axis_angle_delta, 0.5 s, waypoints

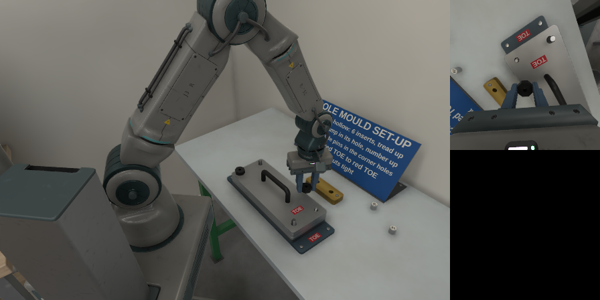R 281 -383 98, 0 0 -100, -29 96 0, 30. Base. Camera -366 -315 711, 78 20 -59, 18 -98 -9

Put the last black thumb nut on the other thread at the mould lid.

position: -4.7 -2.8 -0.9; rotation: -0.03 0.00 1.00 10.9; gripper: 2.5
base: 0.0 0.0 0.0
